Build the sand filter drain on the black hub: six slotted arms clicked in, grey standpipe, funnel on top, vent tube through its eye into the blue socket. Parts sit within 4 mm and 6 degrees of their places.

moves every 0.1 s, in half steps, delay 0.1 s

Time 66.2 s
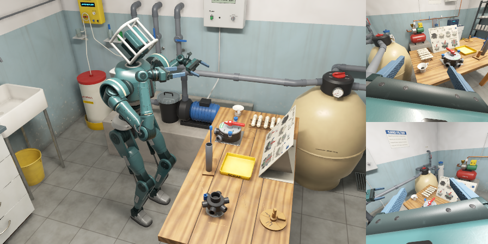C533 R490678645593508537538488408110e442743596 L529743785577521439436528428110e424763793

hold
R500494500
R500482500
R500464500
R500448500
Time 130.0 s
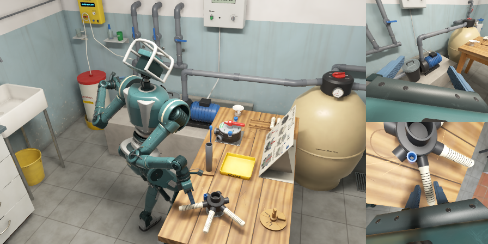C533 R502796523527593476520470407033e429772576 L393759781581521555549528417110e353779684

R578448543509486496500
R586454543511484497500
R592462545511484497500
R594470543511484497500e581496434
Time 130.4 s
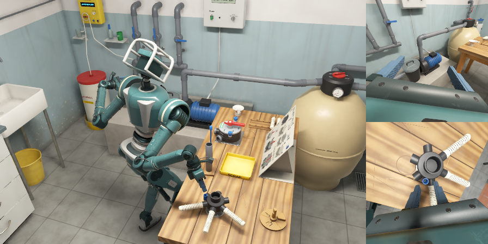C533 R518784532531594486530476408033e439770561 L393759781581521555549528417110e353779684

R594474545509484496500e589498445
R596476546509484498500
R596478546511484499500
R595480547511484499500
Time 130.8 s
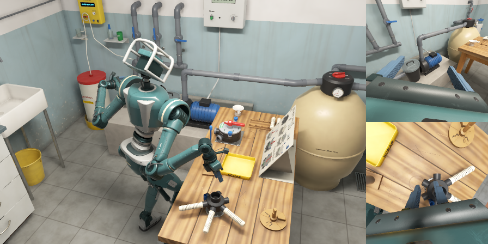C533 R539778542534594497541482410033e458769548 L393759781581521555549528417110e353779684

R593480547511484499500
R593480547511484499500
R593480549511484499500
R592480551511484499500
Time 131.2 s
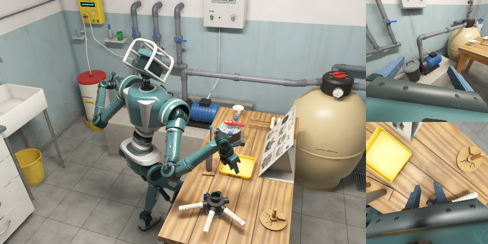C533 R559773552534594509551489415033e478764540 L393759781581521555549528417110e353779684

R592478551511484499500
R590476550511486499500
R590474552509486498500
R588472552508488500500
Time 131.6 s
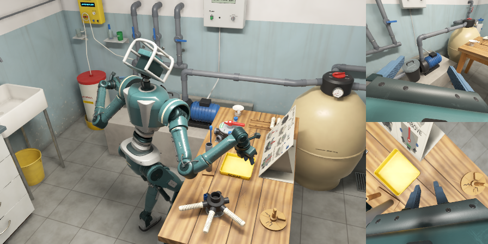C533 R579768563532593520561496421033e499758538 L393759781581521555549528417110e353779684

R586470551506490500500
R586468551504494499500
R584468551
R580468550
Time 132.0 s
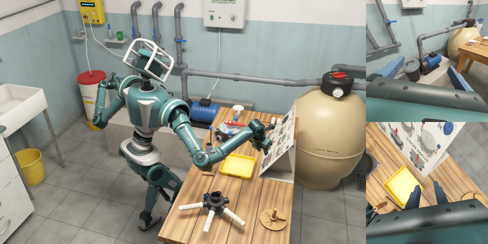C533 R598762575530592527567500426033e517747541 L393759781581521555549528417110e353779684

R575468546
R557474535
R536482522
R516492510
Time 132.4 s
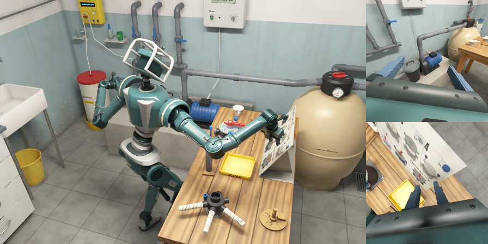C533 R614755585529592527567501426033e531734547 L393759781581521555549528417110e353779684

hold
hold
hold
B501500504
B504500514
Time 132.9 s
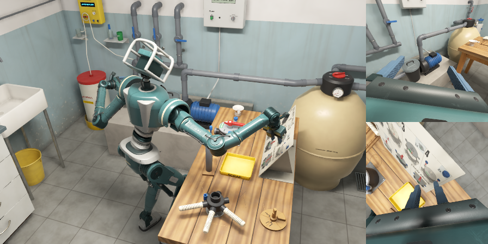C533 R616754586530591528567500426033e532732548 L393759781581521555549528417110e353779684

B509500528
B514500543
B517500555
B519500564
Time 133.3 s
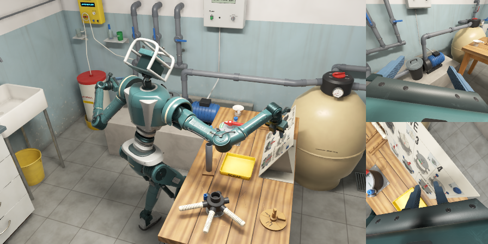C533 R622754602528591530573500431033e542732558 L385759779576521561555528421110e352779679

B521501569
B522501572
B522501571
B520500566
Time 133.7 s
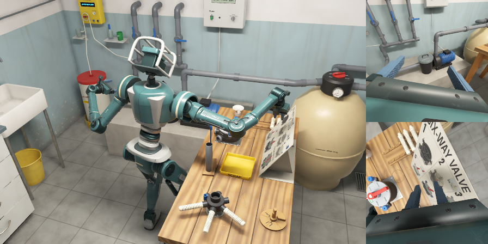C533 R633754647521591535585500447033e564732587 L365759772562521575570528434110e353779667

B518500557
B514500547
B510500534
B506500519
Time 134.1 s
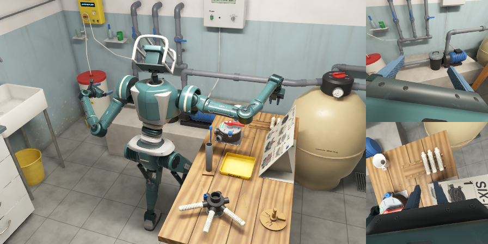C533 R635754687515591538593500463033e578732616 L349759763548521585581528448110e356779658

B505499506
B514496499
R502500501 B529491499
B540488500
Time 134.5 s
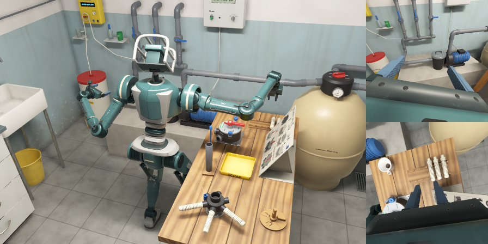C533 R636754696514591539594500466033e581732623 L347759762545520587582528451110e358779658

B542488500
B534490500
B519494500
hold
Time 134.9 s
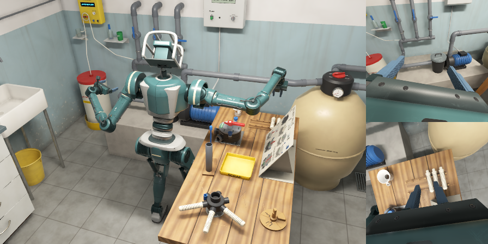C533 R647754710513591538594500466033e591732637 L358759777545521587582528450110e369779671

hold
hold
hold
hold
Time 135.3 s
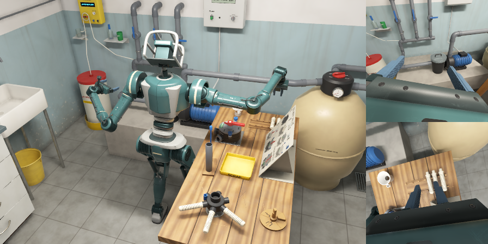C533 R647754711513591538594500466033e592732638 L359759777545521587582528450110e370779672

hold
R497514497
R495532495
R494558492
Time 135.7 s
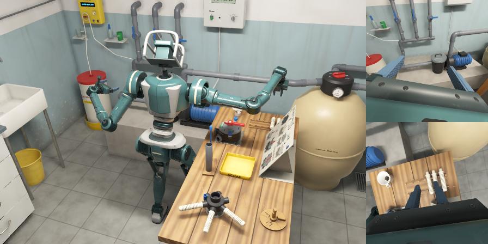C533 R647755711514591538594500466033e592732638 L359759777545521587582528450110e370779672

R490578489
R490590489
R492596492
R497598495
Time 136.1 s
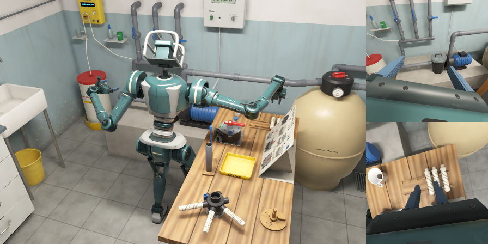C533 R646770709514591538594500466033e589738633 L359759777545521587582528450110e370779672

R501596498e496504493
R503592503e501502502
R504586507e505506512
R506564508
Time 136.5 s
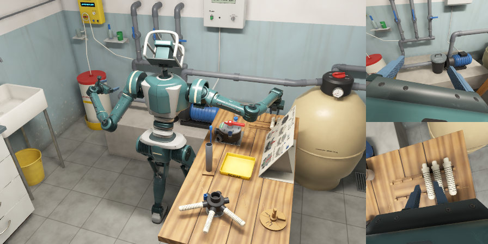C533 R646792709513591538594500466033e588740631 L359759777545521587582528450110e370779672

R505540505
R503518503
hold
R501500498500498500500
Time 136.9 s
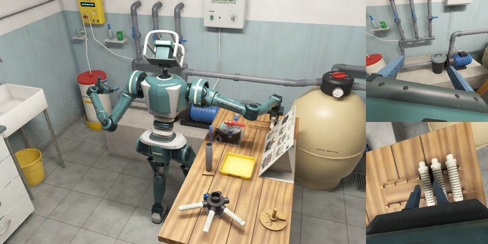C533 R647801710514591538594500466033e589740634 L359759777545521587582528450110e370779672

hold
R500500500
hold
R499506504
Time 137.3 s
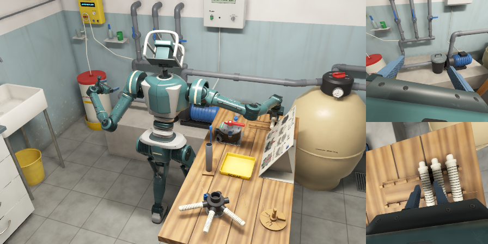C533 R647802710513591538594500467033e589740634 L359759777545521587582528450110e370779672

R498514506
R498524508
R498530508502500499500
R498532506
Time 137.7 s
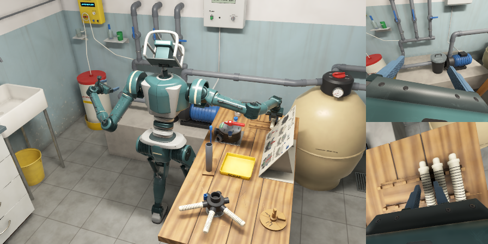C533 R647805711514591539594500467033e590739635 L359759777545521587582528450110e370779672

R499532502
R500526500
R500518500e504486507
hold
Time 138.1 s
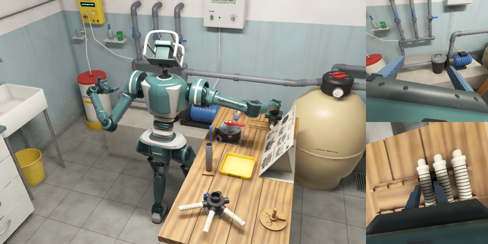C533 R647811712514591539594500466033e591738637 L359759777545521587582528450110e370779672

hold
R500500500
hold
hold
R500500500500500500467
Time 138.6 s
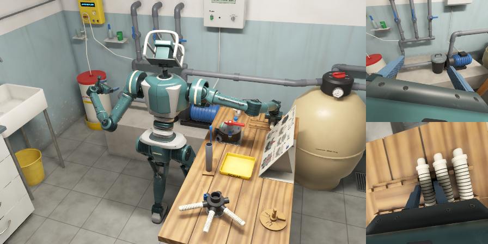C533 R647812712514591539594500467033e592736638 L359759777545521587582528450110e370779672

hold
hold
hold
hold
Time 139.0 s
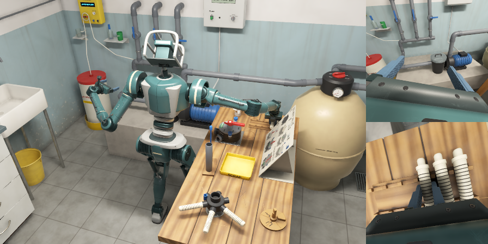C533 R647812712514591539594500467024e592736638 L359759777545521587582528450110e370779672

hold
R500496500
R500486500
R500472500
R499450502
R501432502
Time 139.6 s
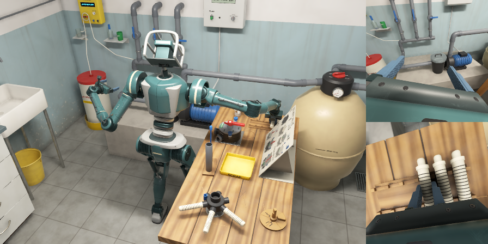C533 R647809712514591539594500467024e591738636 L359759777545521587582528450110e370779672

R502416501
R502406501
R502402501
R501402502
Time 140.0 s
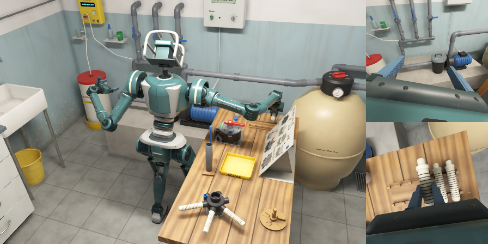C533 R647792712514591539594500467024e589740633 L359759777545521587582528450110e370779672

R501400502
R501402502
R501406502
R501420502
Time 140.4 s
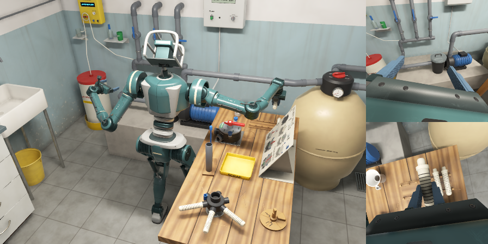C533 R647770712514591539594500467024e590738635 L359759777545521587582528450110e370779672

R502444501
R502466501
R500486500
hold
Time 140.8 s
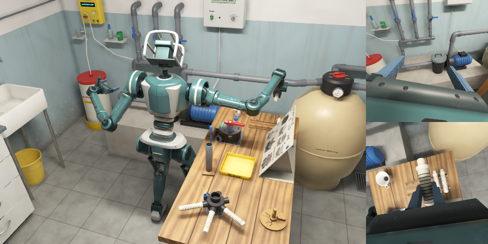C533 R647757712514591539594500467024e592734638 L359759777545521587582528450110e370779672

hold
hold
B497503493
B491509480
B485516465
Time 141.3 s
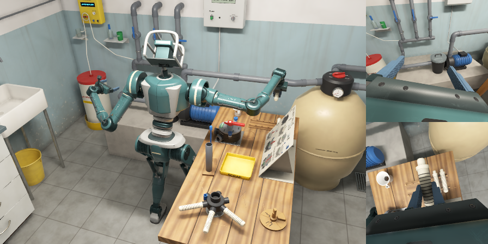C533 R647757711514591539594500466024e591734637 L359759778546521586582528450110e369779673

B480523452
B477528441
B474532433
B472534429
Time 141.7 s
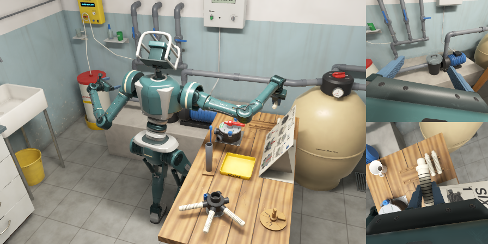C533 R638757681519591537589500454024e573734616 L362759787557521579574528439110e358779682

B472534428
B473532431
B475529436
B479525446
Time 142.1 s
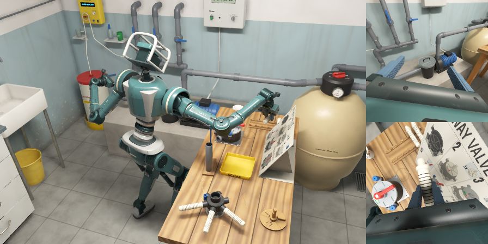C533 R617757639527591532577500436024e539734589 L370759801573521565560528425110e343779699

B484520458
B489513472
B495505487
hold
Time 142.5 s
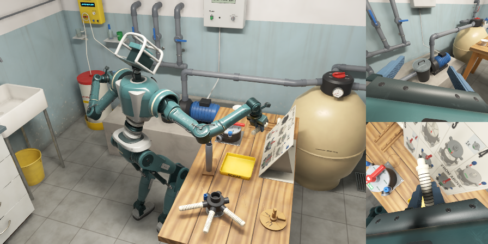C533 R599756615531591528568500426024e516734576 L376759809581521555549528417110e336779711

hold
hold
hold
hold
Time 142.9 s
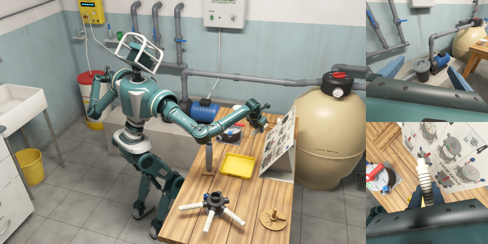C533 R599757614531591528567500426024e515734575 L377759809581521555549528417110e336779711

hold
R498502493500508500500
R494502482502520501500
R492504469502534501500
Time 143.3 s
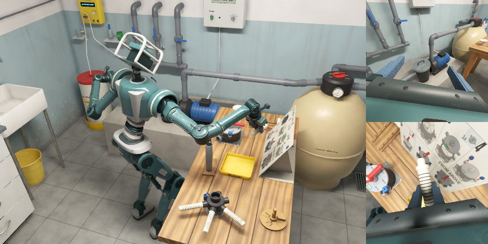C533 R598757613532591527564500423024e515735575 L377759809581521555549528417110e336779711

R490508458503544503500
R490512452503552503500
R490512450504556501500
R491514448504558501500
